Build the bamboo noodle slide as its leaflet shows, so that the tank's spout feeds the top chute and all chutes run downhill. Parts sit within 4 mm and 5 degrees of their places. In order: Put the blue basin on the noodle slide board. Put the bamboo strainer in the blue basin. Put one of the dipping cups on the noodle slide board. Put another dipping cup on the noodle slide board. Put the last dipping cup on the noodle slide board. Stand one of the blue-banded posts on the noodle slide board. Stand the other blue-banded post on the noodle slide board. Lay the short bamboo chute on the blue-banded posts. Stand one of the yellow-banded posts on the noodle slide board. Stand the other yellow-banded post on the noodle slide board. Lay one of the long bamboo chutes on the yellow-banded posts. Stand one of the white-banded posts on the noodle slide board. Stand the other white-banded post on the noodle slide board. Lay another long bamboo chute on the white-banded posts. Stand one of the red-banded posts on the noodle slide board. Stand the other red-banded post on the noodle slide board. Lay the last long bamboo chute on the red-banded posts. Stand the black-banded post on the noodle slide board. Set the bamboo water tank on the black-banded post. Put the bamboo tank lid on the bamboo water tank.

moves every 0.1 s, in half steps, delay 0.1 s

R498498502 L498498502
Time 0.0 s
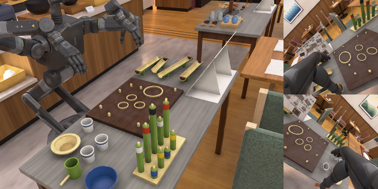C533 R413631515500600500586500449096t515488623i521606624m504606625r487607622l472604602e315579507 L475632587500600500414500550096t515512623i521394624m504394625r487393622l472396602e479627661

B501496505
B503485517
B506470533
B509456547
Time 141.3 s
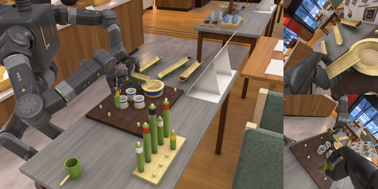C533 R462648486500600500524500597019t515527625i524560625m506561625r490543556l478542551e400622418 L477676573496599509448506415048t515485624i523422626m506422625r490458560l478459554e444605618

R475510531500504500500 L498456502498502500500r500501505e505464507
R457520554500508500500 L501434504498512498500l500500502e503450518
R440528573500510500500 L502422510498524498500
R428534588500512498500 L511412527498538498500r500500501
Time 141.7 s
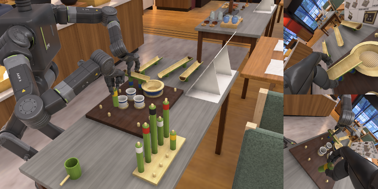C533 R456651492500600500527500596019t515527625i524560625m506561625r490543556l478542551e399625419 L477667573497600509444505417059t515490625i524416626m507416626r490460565l478460557e444597622

R425540594500514498500 L523408549496548501500l501500501
R423542597502514498500 L535422575496556501500
R425544594502514500500 L545442594496558501500l501501501e431448617
R433544583500512500500 L547472606496556501500e417468618
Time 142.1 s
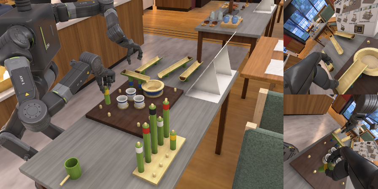C533 R443659510501600500535499594019t515527625i524560625m506561625r490543556l478542551e397634424 L482652583499600507421504439060t515491625i523416625m507415626r490460566l479460559e436585640

R443542571500510500500 L548492611496556499500e409482607
R460540550500508498500e484544537 L544514612496556499500
R473536531500506498500 L542526614496556501500
R486526513500504500500 L537542609496556503500
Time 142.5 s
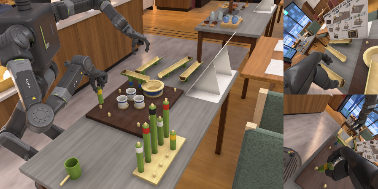C533 R433667522501600500541499591019t515527625i524560625m506561625r490543556l478542551e395643432 L492651604501600504404502472060t515491625i523416626m507415626r490460566l479461559e419584658

L533546606496556503500
L525556597496554501500e454510530
R500500498t500512497i499498500 L519556584496548501500
L513550563496536501500
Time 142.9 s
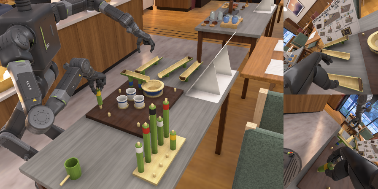C533 R432669524501600500542499591019t515527625i524560625m506561625r490543556l478542551e394644432 L497661623500600502400500508060t515491625i523416626m507415626r490460566l479461559e410586665

L508542543498524500500
L502526524
hold
R500498498 L500500500
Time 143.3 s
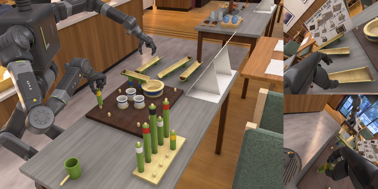C533 R432669524501600500542499591019t515527625i523560626m506561625r490543556l478542551e394644432 L499668631500600500403500522060t515491625i523416625m507415626r490460566l479461559e409588665

hold
hold
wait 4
R499500496 L499498496500502500500
L499498494
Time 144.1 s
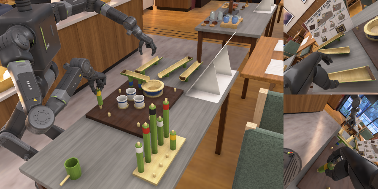C533 R432669524501600500542499591019t515527625i523560626m506561625r490543556l478542551e394644432 L499668631500600501402500522060t515491625i523416625m507415626r490460566l479461559e410588665

hold
hold
hold
hold
R500500498501500504500
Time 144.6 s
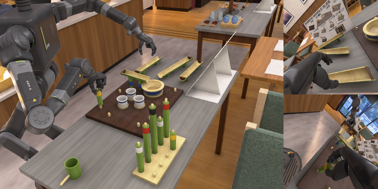C533 R432670523501600500542499591019t515527625i523560626m506561625r490543556l478542551e394644432 L499668631500600500403500523060t515491625i523416625m507415626r490460566l479461559e410588665

R500500498501500506500
R502500498
R500502498
R500506498
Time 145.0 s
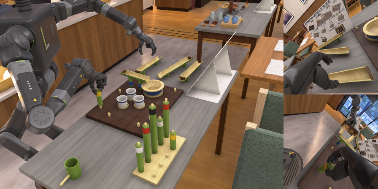C533 R432670523498600500542500591019t515527625i523560626m506561625r490543556l478542551e394644432 L499668631500600500403500523060t515491625i523416625m507415626r490460566l479461559e410588665

R498512498
R500512498
R500512498
R500510498
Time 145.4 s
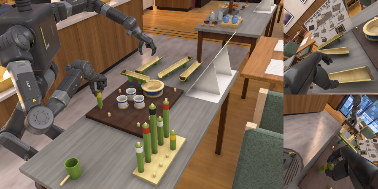C533 R432672523498600500542500591019t515527625i523560626m506561625r490543556l478542551e393644432 L499668631500600500403500523060t515491625i523416625m507415626r490460566l479461559e410588665

R498512498
R498512498
R500512498
R500512498
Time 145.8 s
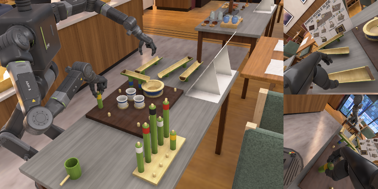C533 R432675523498600500542500591019t515527625i523560626m506561625r490543556l478542551e392645432 L499668631500600500403500523060t515491625i523416626m507415626r490460566l479461559e410588665

R500510498
hold
hold
hold
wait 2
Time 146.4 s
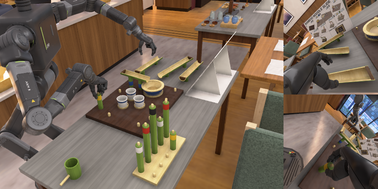C533 R432676523498600500542500591019t515527625i523560626m506561625r490543556l478542551e391645432 L499668631500600500403500523060t515491625i523416625m507415626r490460566l479461559e410588665

Rt499507498i500498499m500495498
Rt500501500i500499500m500499500
Rt500499500i500501500m500501500
Rt500499500i500502500m500502500
Rt500498500i500503500m500502500
Rt500498500i500503500m500502500
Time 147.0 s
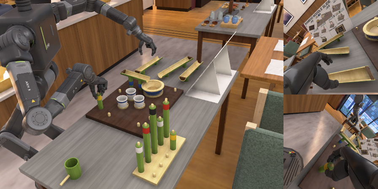C533 R432676523498600500542500591023t515525625i524562626m506564625r490543556l478542551e391645432 L499668631500600500403500523060t515491625i523416625m507415626r490460566l479461559e410588665

hold
Rt500501500i500504500m500502500r500500503l500499503
Rt500503500i500503500r500499504
Rr500498507l501498506
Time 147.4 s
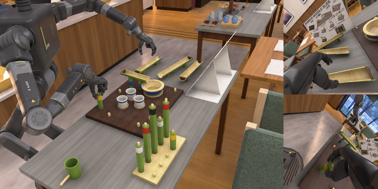C533 R432676523498600500542500591026t515524625i524566626m506566625r490543558l478541553e391645432 L499668631500600500403500523060t515491625i523416625m507415626r490460566l479461559e410588665

R500488500t500498500i500504500m500505500l500499503
R500464498t500495500i500506500m500507500r499501503l500500503
R505438495502506500500r500500502l500500502
R517420483500520500500r500500502
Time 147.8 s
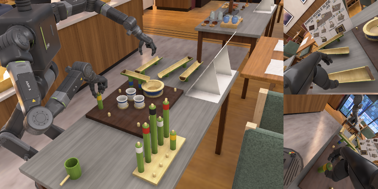C533 R432671523499600501543500590035t515522625i524572626m506572625r490542564l478540558e394644432 L499668631500600500403500523060t515491625i523416625m507415626r490460566l479461559e410588665

R537416467500534502500r500499502
R561418445500548500500l501500501
R581430429500556500500r500499501
R594438419500560500500
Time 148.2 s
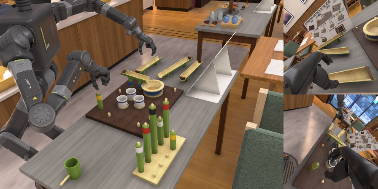C533 R440657516499600501563500578037t515521625i524573626m506573625r490541566l479540559e398640431 L499668631500600500403500523060t515491625i523416625m507415626r490460566l479461559e410588665

R597446414500560500500l500499501
R598452412498560500500
R598458412498560500500
R600462410498560500500
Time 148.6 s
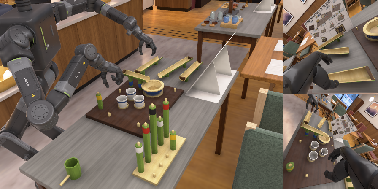C533 R461646498498600502590501543037t515521625i524573626m506573625r490540566l479539560e403634427 L499668631500600500403500523060t515491625i523416625m507415626r490460566l479461559e410588665

R598466410498560498500
R600470408498560498500
R600474408498560498500
R602480407498560500500
